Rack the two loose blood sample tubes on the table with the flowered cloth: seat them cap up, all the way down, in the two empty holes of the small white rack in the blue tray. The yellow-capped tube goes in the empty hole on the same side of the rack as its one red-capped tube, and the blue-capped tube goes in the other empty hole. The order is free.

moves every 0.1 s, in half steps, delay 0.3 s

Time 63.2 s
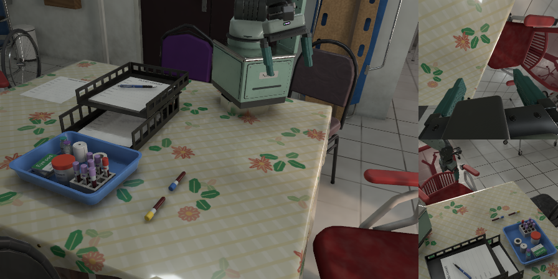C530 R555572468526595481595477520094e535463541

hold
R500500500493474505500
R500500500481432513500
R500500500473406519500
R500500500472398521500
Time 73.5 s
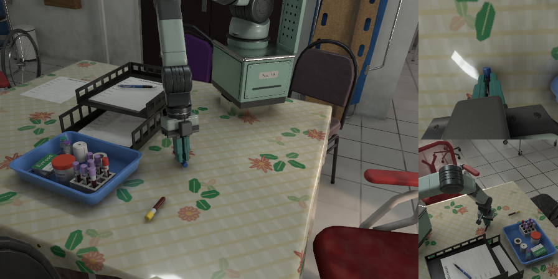C530 R487640459509598484413500452010e474517518

hold
hold
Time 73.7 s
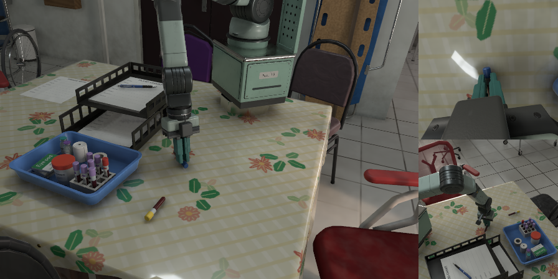C530 R487640459509598484412500452010e475517517

hold
hold
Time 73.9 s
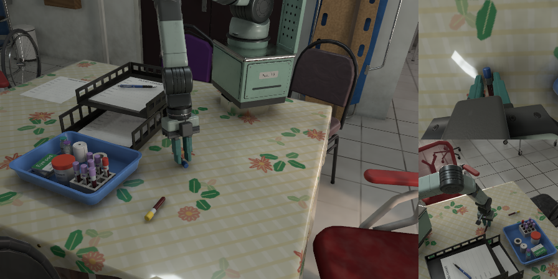C530 R487640459509598484412500452024e475517517

hold
hold
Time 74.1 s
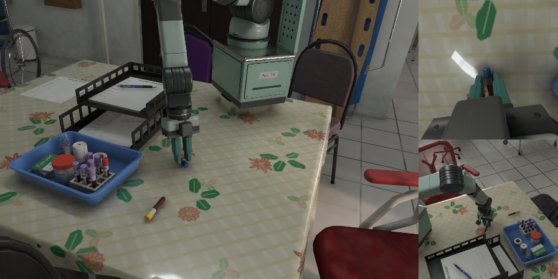C530 R487640459509598484412500452021e475517517

R501500498507500504507
R504500495515500507500
R505498491525500514500
R504496493532500517500
R506494490534500519500
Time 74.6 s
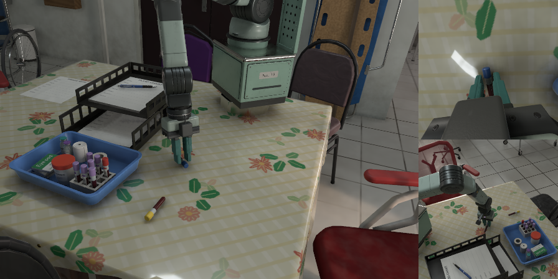C530 R487640459508599486412500452021e475518516

R504494490534500519500
R506494490536500520500
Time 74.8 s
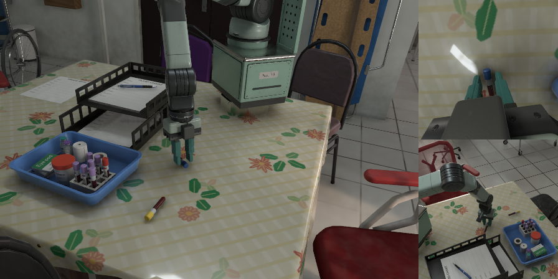C530 R487640458503600494412500452028e479518513

R506496490536500520500
R506498490534500522500
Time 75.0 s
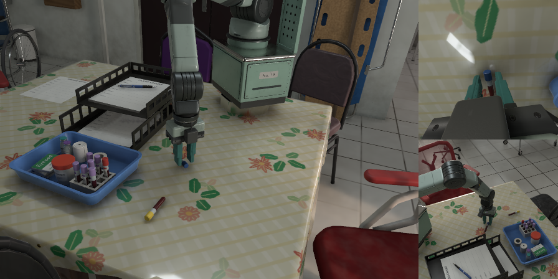C530 R488640458497600507412500452028e484520507

R504498490536500520500
R505500491534500519500
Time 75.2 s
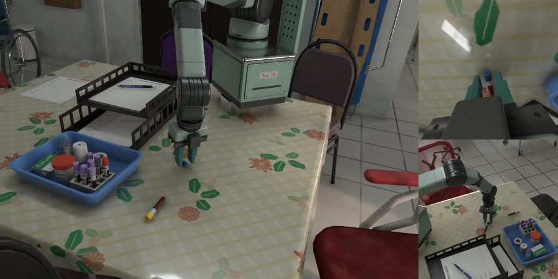C530 R488639456490597520412501452028e490523502

R505502491534500519500
R504504493528498516500
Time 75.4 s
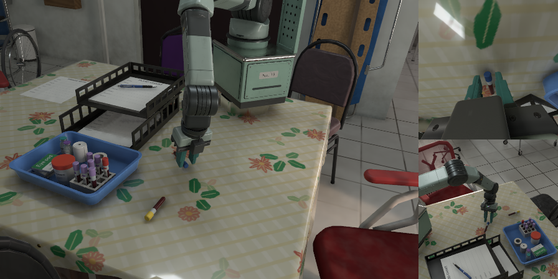C530 R489639455482593532412500452028e496529496

R504502495519498511500
R503502497510500506500
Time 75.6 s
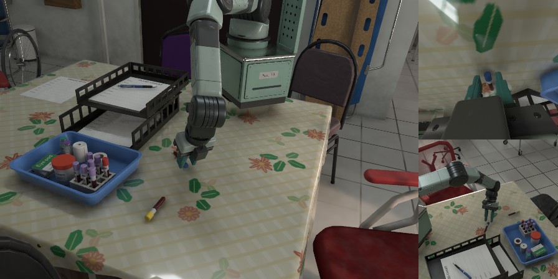C530 R490638454477587544412501452028e503536492

hold
hold
